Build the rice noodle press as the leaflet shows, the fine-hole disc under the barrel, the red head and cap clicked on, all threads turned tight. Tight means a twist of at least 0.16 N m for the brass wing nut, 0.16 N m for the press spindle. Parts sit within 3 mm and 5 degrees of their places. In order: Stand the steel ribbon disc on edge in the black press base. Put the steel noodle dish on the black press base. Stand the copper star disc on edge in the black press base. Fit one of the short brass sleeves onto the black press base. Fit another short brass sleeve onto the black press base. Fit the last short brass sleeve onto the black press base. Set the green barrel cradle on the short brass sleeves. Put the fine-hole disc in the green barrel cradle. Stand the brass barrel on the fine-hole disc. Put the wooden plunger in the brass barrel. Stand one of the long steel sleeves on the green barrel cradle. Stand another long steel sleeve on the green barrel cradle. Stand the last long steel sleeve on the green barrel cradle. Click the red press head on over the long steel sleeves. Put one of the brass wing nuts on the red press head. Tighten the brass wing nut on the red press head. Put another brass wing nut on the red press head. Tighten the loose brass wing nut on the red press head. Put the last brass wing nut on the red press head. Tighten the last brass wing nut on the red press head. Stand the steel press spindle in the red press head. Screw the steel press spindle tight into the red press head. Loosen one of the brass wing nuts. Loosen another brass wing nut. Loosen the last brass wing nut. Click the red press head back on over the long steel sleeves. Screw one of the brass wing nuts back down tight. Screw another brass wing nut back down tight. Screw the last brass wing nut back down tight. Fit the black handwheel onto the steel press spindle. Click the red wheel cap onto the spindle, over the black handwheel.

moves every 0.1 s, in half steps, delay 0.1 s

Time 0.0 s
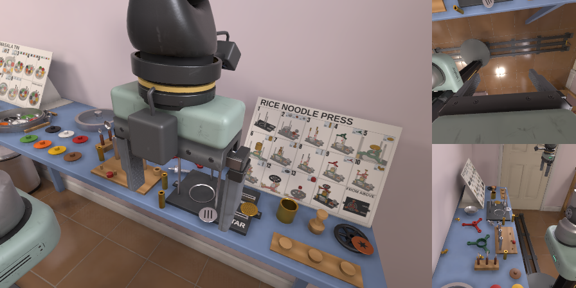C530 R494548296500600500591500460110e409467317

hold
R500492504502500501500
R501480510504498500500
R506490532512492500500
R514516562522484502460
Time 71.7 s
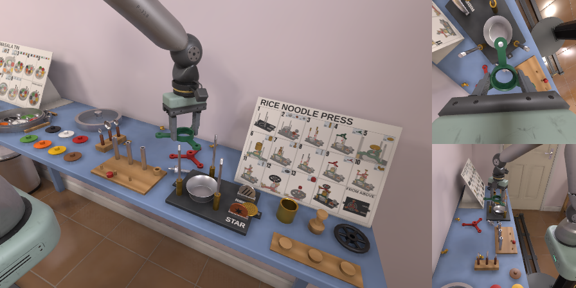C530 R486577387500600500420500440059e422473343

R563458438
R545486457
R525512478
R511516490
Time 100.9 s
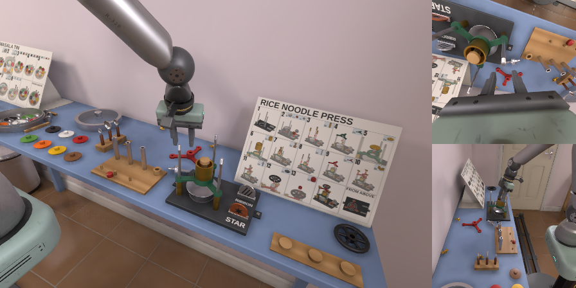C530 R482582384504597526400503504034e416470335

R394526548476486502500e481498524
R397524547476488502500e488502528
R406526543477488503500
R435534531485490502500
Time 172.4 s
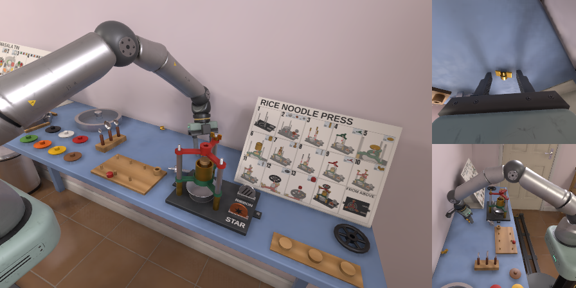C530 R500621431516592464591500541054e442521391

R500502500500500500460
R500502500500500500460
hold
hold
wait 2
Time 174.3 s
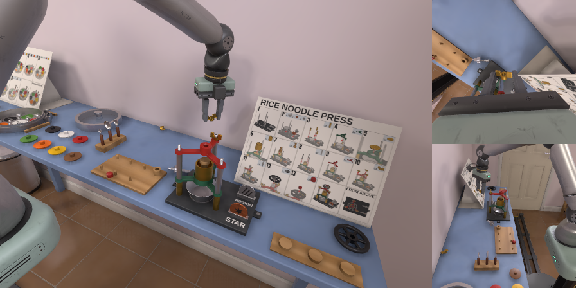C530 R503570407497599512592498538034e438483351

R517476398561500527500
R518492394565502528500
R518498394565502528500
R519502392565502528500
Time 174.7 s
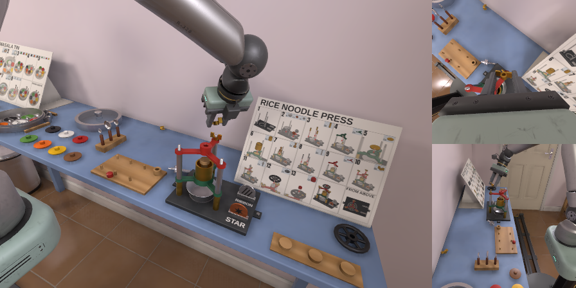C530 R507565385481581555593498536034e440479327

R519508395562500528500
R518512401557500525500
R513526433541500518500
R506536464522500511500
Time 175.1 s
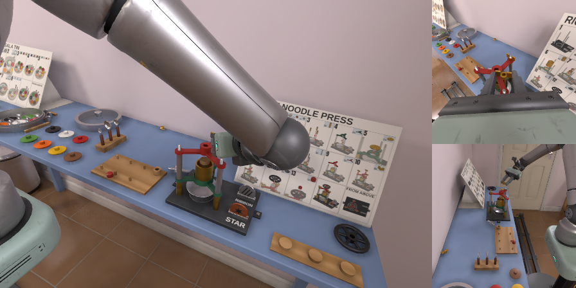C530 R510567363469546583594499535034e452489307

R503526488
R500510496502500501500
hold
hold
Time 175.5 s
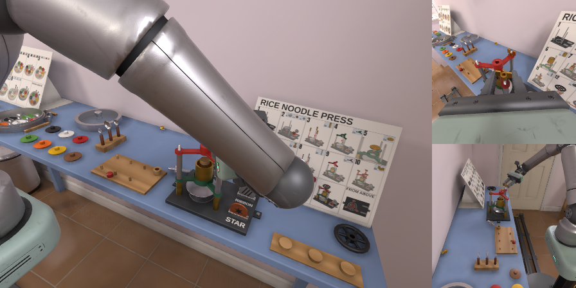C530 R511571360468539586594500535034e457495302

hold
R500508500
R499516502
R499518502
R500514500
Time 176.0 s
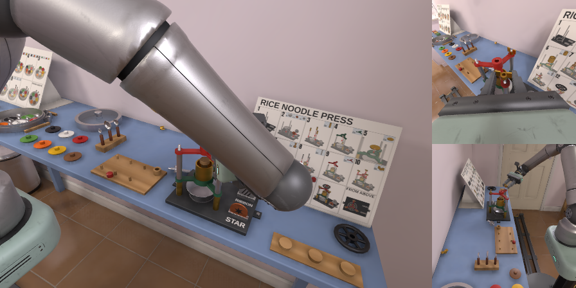C530 R511573361468540586594500535034e458496301

hold
hold
hold
R500508500
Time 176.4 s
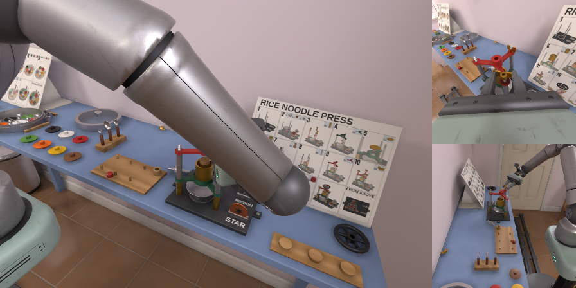C530 R511575361468540586594500535034e459496301

R500514500
R500510500
R500504500500500500514
hold
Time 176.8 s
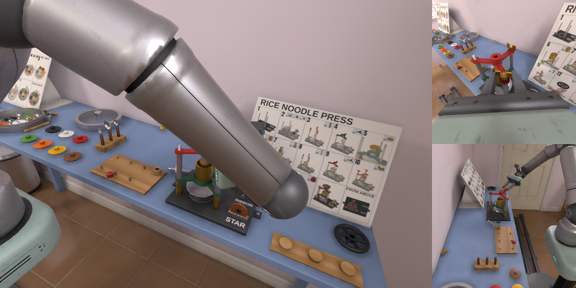C530 R511577361468539586594500535034e459497301

R500502500
hold
hold
hold
R503498495485500493500
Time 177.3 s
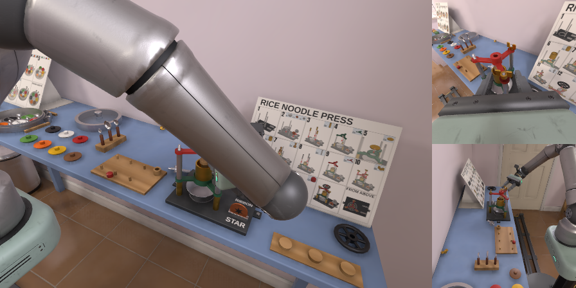C530 R511577361468540586594500535048e459498301

R503496490468500487500
R504492486447500480500
R509492477431500475500
R507490476422498471500
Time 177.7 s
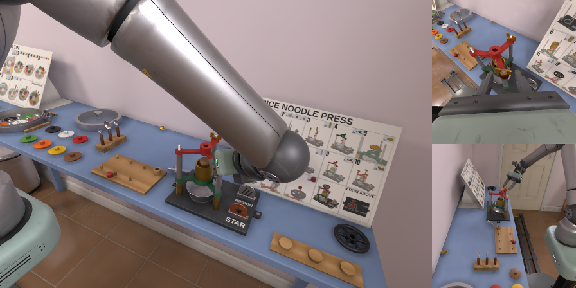C530 R512576358474567570594500535048e453490307

R508492479420500470460
R506494487423500469460
R504496493431500472460
R503498499449500481485
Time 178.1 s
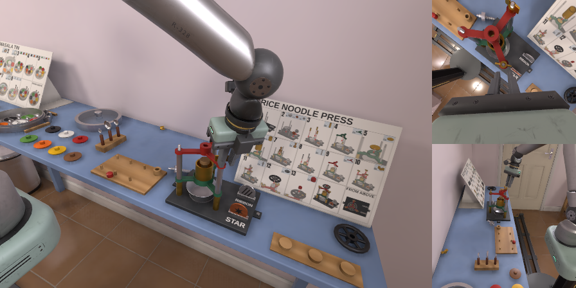C530 R513575354492597521594500535005e439478324

R502500501466500486500
R501502498483500494500
hold
hold
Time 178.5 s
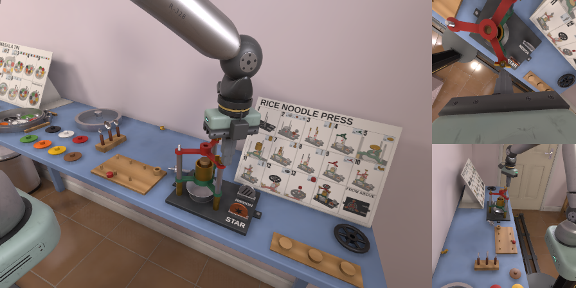C530 R513574354500600500594500535000e435476332

hold
hold
hold
R474500505500496500500
R452500510500492500500
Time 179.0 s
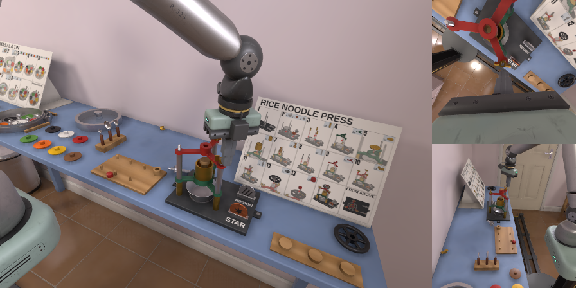C530 R513575354500600500593500535000e435477332

R457498528500490500500
R481500547500490500500
R508500552500490500500
R531500542500490500500
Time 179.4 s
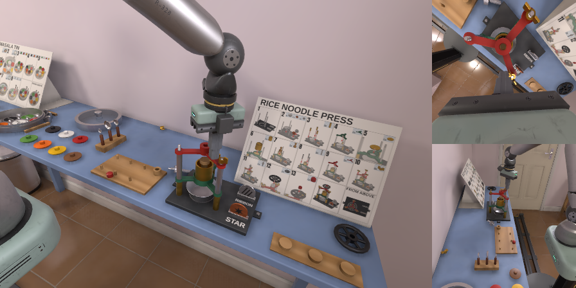C530 R506574361500600500591500542000e430474333

R549502516500490500500
R552502492500488500500
R534500462502490501500
R515500448501490498500
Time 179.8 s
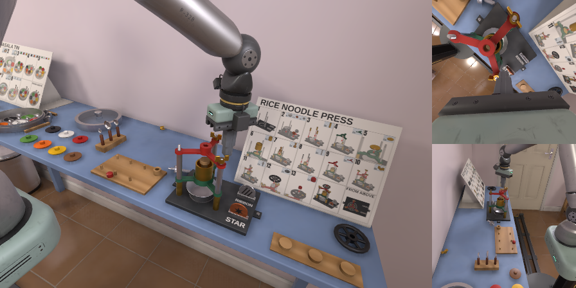C530 R515575363499600500587501550000e437478335

R486500450501490498500
R460500466500490500500
R448500489500490500500
R451500519500490500500
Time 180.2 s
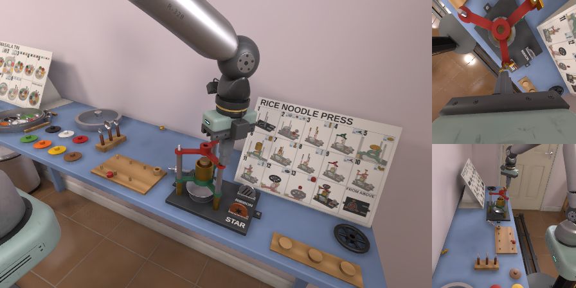C530 R511575354500600500583499556000e434476331

R471500543499490502500
R497500555499490502500
R526502546500490500500
R544502527500490500500
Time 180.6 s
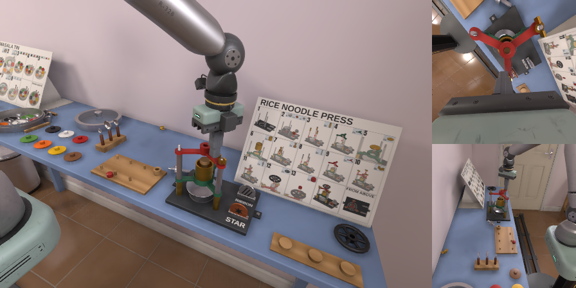C530 R507575363500600500579500562000e431475332

R550500498500490500500
R544500470502490501500
R520500451501490498500
R493502446501490498500
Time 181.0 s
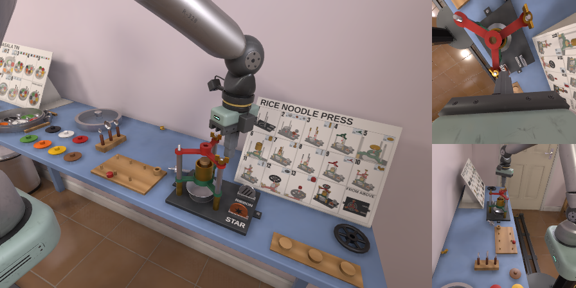C530 R516575361500600500573500568000e439479333

R465500462500490500500
R450500479497490501500
R451500512500490500500
R463500538500490500500
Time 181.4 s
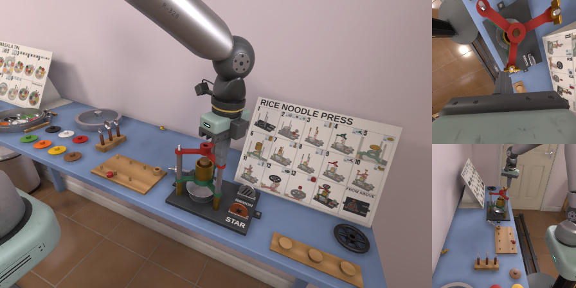C530 R509575355500600500568500573000e433475329

R489500552500490500500
R517500553500490500500
R541502532502490501500
R553502509502490501500
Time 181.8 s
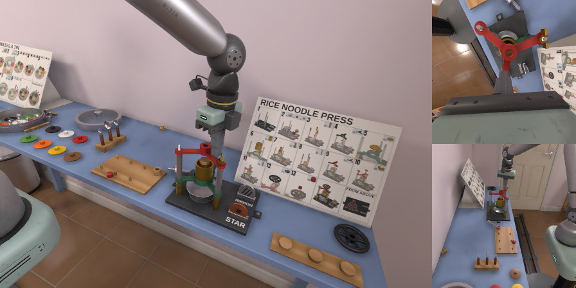C530 R508575364501600500562500578000e433475332

R546500474500490500500
R530500455498490499500
R500500446500490500500
R472502453500490500500
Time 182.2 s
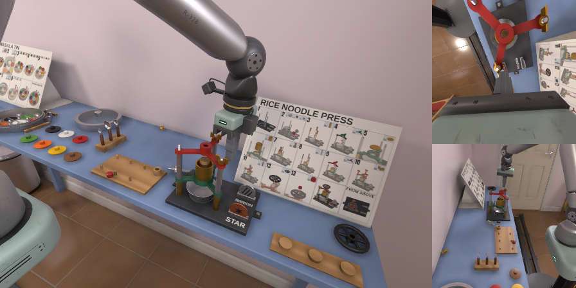C530 R516575359500600500556500583000e439479331

R453500474500492500500
R447500506500490500500
R459500533498490499500
R480500549499490502500
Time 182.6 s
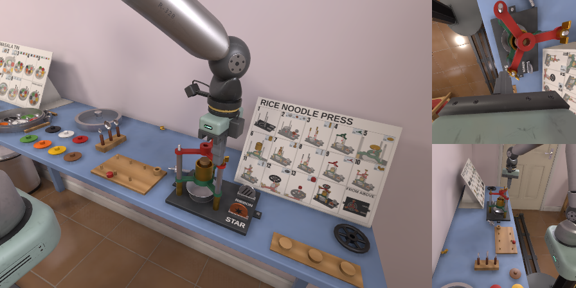C530 R507575356500600500550499587000e432475328

R512500549499490502500
R536502541500490500500
R549502516500490500500
R549502485502490501500
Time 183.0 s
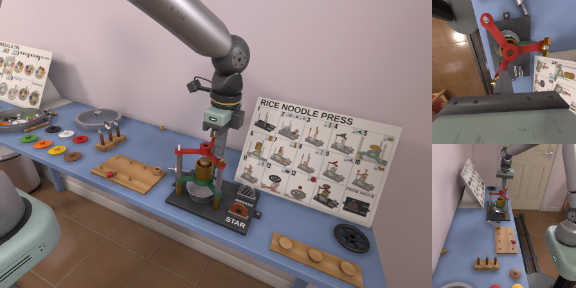C530 R511575365500600500543500590000e435477332

R534500460501490498500
R510500445501490498500
R478500452500490500500
R466500463498490499500
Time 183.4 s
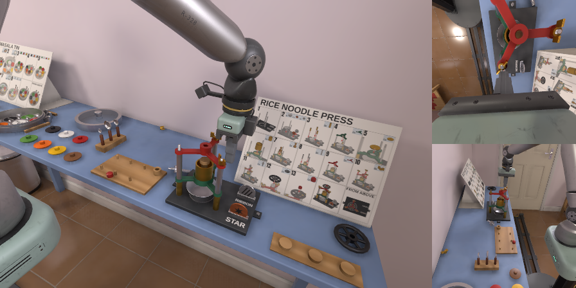C530 R515576357500600501536499593000e439478329

R494500487
R532500501
R535502505
hold
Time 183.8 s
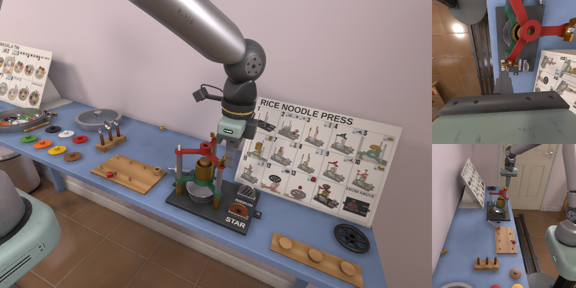C530 R517576354500600500533500594000e438478328

R500498500500500500500
hold
R500500500500500500540
R498500499500500500540
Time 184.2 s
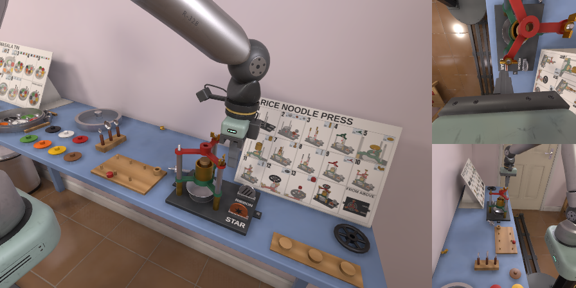C530 R517576354500600500533500595000e439479328

R500500500500500500540
R500500500500500500522
hold
hold
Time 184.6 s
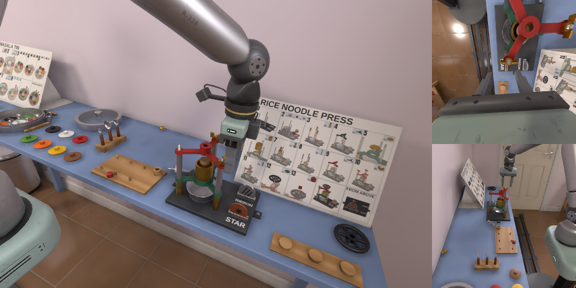C530 R517576354500600500533500595050e439479328

R499500502
R489504510
R480506518
R475508522
R475508522
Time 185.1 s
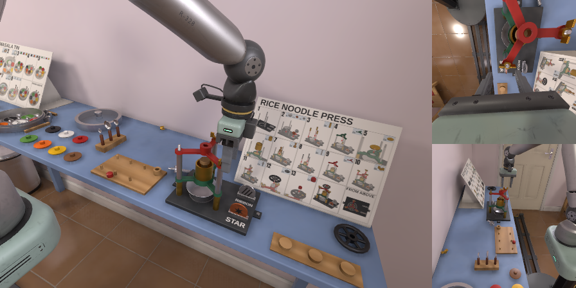C530 R515576356500600500533500595050e438478328

R482506515
hold
hold
R500500500
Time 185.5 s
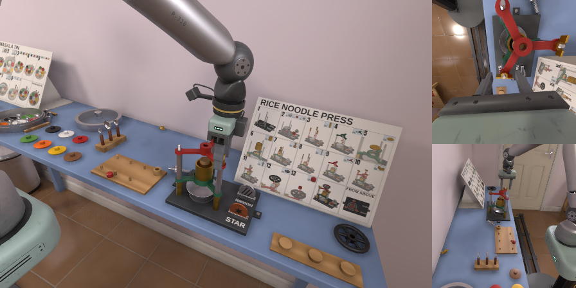C530 R511578359500600500533500595050e436477329

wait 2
R500500500500500500460
R500500500500500500460
R500500500500500500460
R500500500500500500490
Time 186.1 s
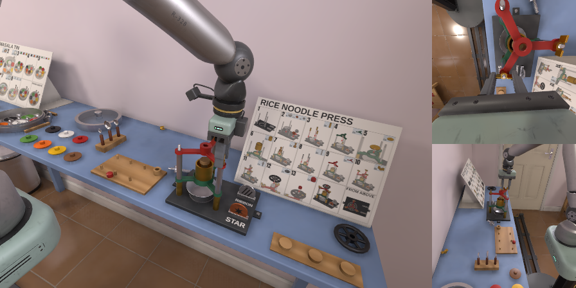C530 R511578360500600500533500595035e436477329

R500500500500506500490
R500500500500534500490
R500500500500564500500
R500500500500578500500
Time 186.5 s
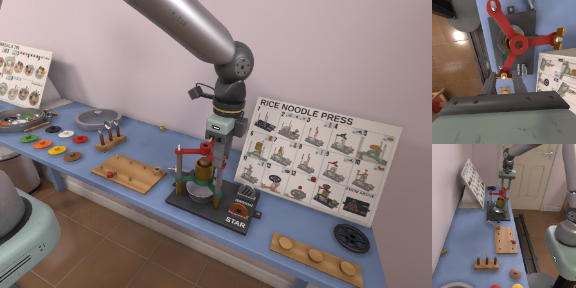C530 R511578360500600500549500587035e436477330

R500500500500582500500
R500500500500580500500
R500500500500576500500
R500500500500558500500
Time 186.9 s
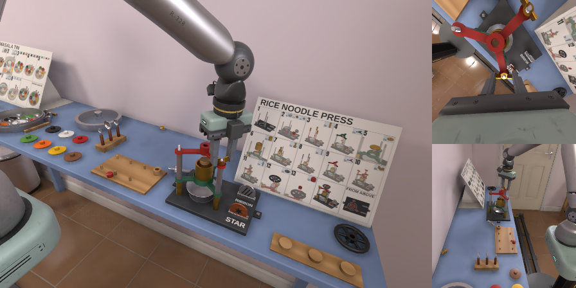C530 R511578360500600500590500544035e435477333

R498500499500540500500
R498500499500530500500
R498500499500528500500
R498500499500530500500
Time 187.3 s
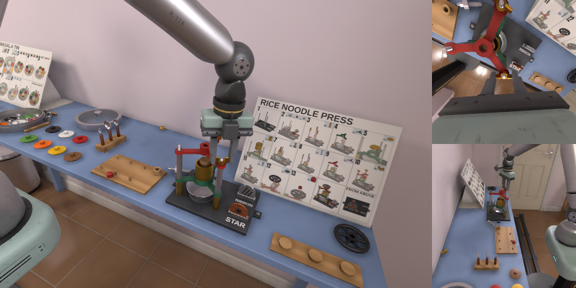C530 R511578360500600500599500516035e435477335

R498500499500528500500
R498500499500518500500
hold
hold
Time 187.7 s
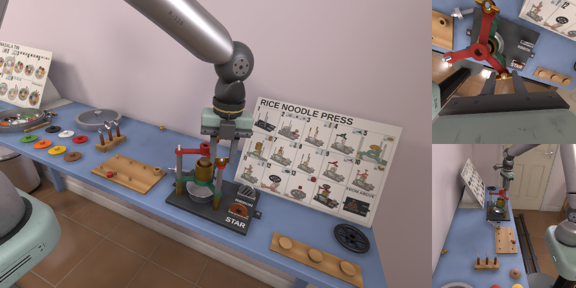C530 R511578360500600500600500501035e434477336

R498500499500502500515
hold
hold
hold
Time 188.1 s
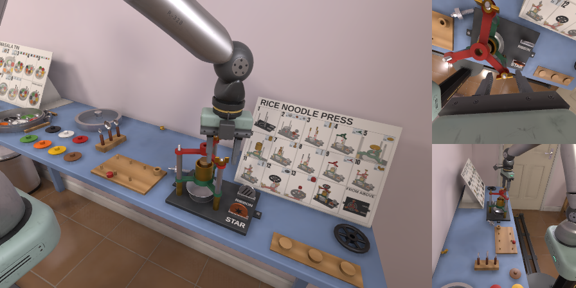C530 R511578360500600500600500500050e434477336

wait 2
R500480500
R500460500
R500452500
R501456503500500500488
